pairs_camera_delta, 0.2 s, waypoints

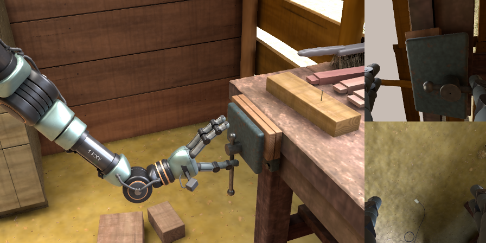R -178 390 167, 4 86 51, 55 -44 71, 126, tips 0 -75 146, 12 74 147, -12 74 147. L 108 55 1009, 92 -40 4, 26 68 68, 126, tips 0 75 146, 12 -74 147, -12 -74 147. Camera 1257, -4 -86 -51

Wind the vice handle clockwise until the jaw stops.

R: position x=+0 y=-1 z=+0 rotation rx=+0.0 ry=+0.0 rz=-0.1 | L: position x=-9 y=-12 z=+27 rotation rx=+0.4 ry=-0.4 rz=+0.0 thumb thumb_x=+0 thumb_y=+4 thumb_z=-2
